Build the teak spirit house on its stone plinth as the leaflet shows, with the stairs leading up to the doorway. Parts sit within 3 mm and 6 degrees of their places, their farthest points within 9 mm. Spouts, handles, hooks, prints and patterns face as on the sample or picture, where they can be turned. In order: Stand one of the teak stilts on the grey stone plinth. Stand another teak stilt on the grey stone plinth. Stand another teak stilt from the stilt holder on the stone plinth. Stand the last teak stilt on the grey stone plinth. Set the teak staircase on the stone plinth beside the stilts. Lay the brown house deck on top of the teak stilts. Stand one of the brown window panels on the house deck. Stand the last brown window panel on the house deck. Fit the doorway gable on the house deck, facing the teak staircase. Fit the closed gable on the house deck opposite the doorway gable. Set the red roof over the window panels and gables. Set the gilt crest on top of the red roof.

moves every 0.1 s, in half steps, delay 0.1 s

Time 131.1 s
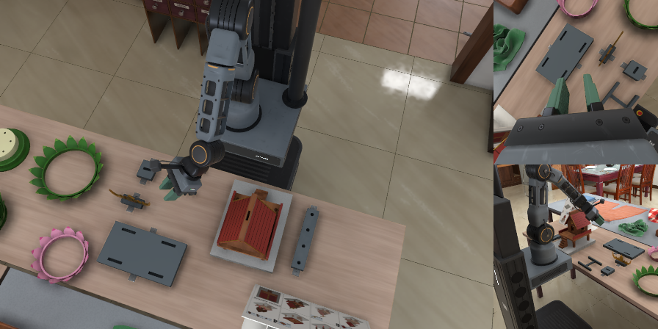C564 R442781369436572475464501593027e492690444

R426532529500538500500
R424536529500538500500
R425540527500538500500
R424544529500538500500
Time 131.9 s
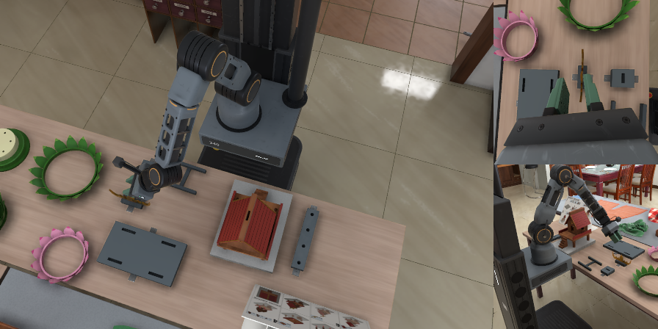C564 R412799380432573511516500599027e476698424

R473570512500522500500
R490552505499514502500
R499526502
hold
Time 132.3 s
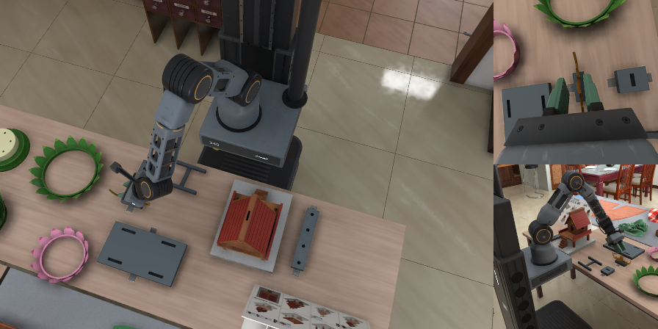C564 R406812383434573521530501595027e466708414

hold
hold
R495516502
R490530503501500498500
R488542504
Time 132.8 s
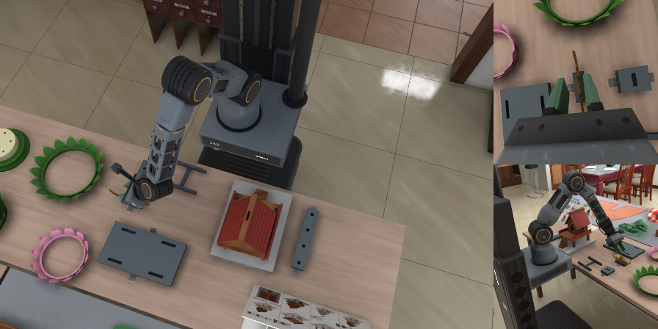C564 R406815383434573520530501595027e464710412

R488542504
R490538505
R492528504
R497516503
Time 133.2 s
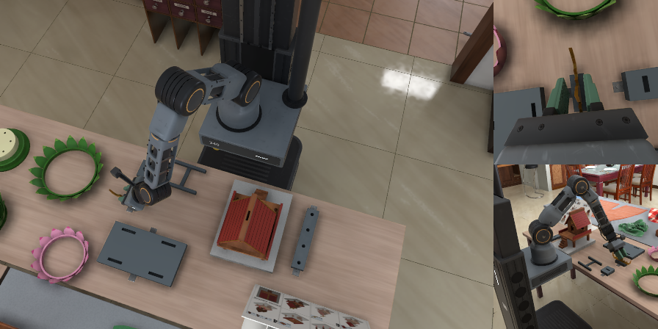C564 R403823383435573521530500595027e461715409

hold
hold
R500500500500500500473
hold
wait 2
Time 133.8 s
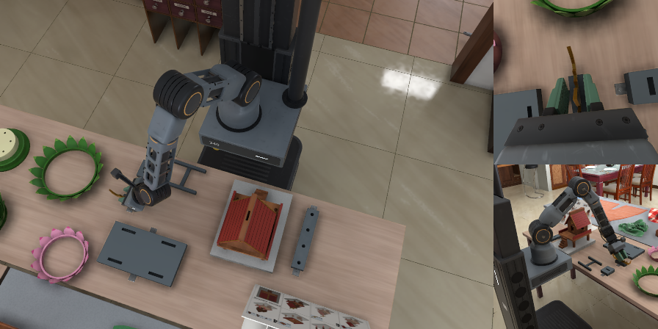C564 R403825384435573520530500595027e460716408

hold
hold
hold
hold
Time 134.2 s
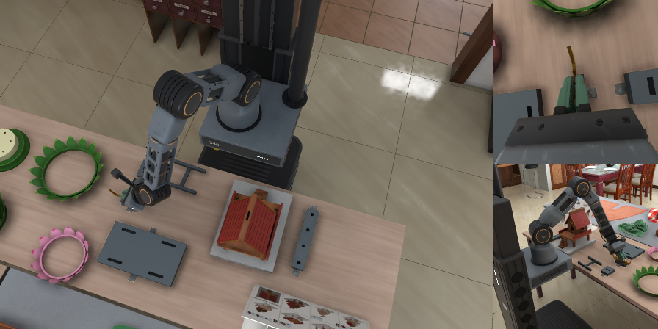C564 R403825384435573520530500595005e460716408

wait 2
R500484500
R500466500
R501450498500496500500
R501438496500488500500
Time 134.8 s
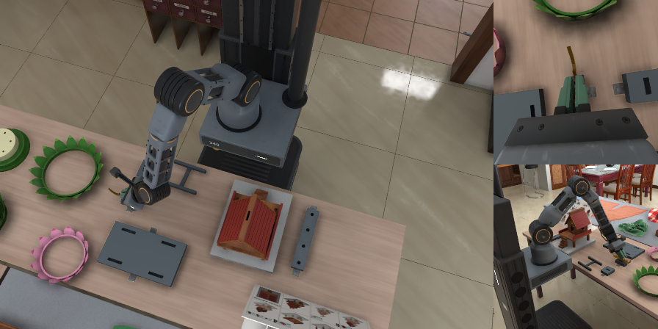C564 R403820384435573520530500595004e462712411

R511420491500480500500
R521406488500474500500
R534406482500470500500
R544410477500468500500
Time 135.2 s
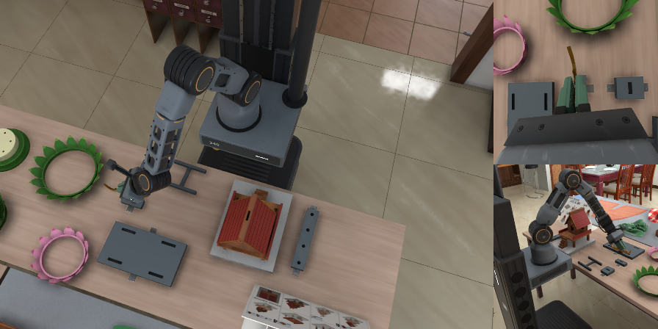C564 R406802382432573509514501599004e472700423

R556420473500466500500
R565430472500464500500
R570440469500464500500
R572448468501464498500
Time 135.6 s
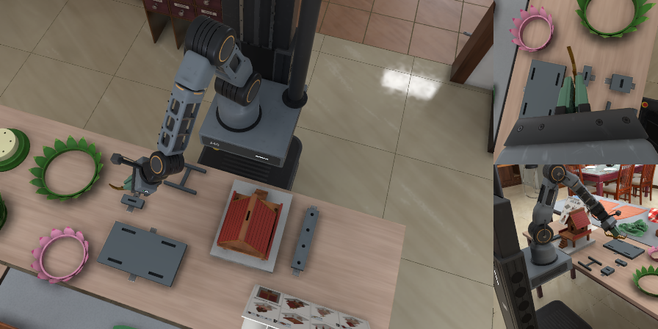C564 R419785376432573491488500599004e485692437

R573456466501464498500
R576460465500462500500
R578466465500462500500
R578470465501464498500
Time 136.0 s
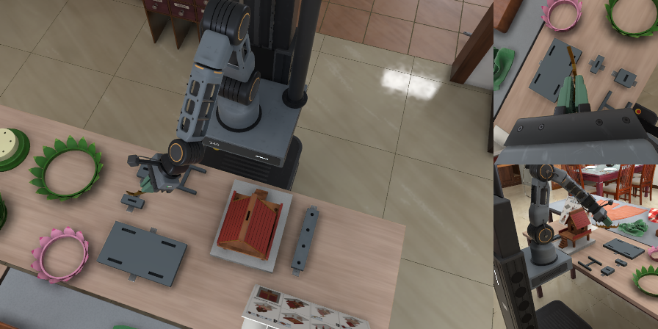C564 R436776370436573474462500592004e492690447

R579470466501464498500
R579470466498464499500
R579470466498464499500
R582470465501462498500
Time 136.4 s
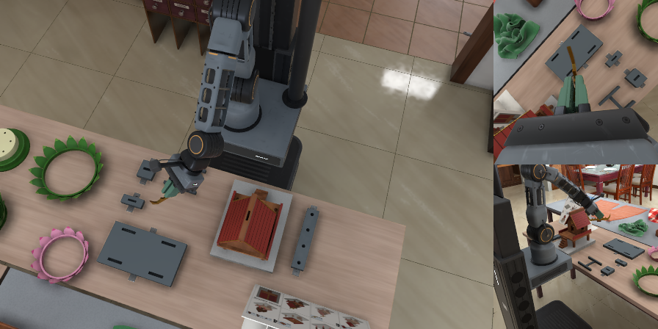C564 R453769363446573458438500579004e495689455

R585468464501462498500
R587468462500464500500
R592468462500464500500
R593468463501464498500
